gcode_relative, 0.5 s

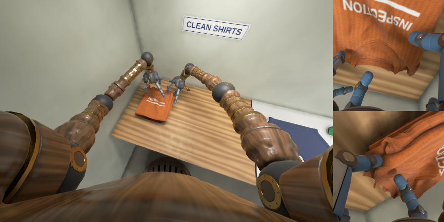R 796 18 890, -20 47 -86, -13 86 50, 38, tips 0 -29 179, 146 0 157, 0 29 179, -146 0 158. L 758 180 975, -7 -5 -100, -73 68 1, 100, tips 0 60 179, 146 0 157, 0 -60 179, -146 0 157. Base. Head 5 60. Camera 107 7 1735, 49 4 -87, 9 -100 0

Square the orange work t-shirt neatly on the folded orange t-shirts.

T1 G91 G1 X0.2 Y1.1 Z-0.5 A0.2 B0.1 C0.0 S33.7
T1 M100 (thumb) 0.0 3.5 -0.1
T1 M100 (middle) 0.0 -3.1 0.0
T2 G91 G1 X0.1 Y0.3 Z-0.1 A0.0 B0.0 C0.0 S99.9
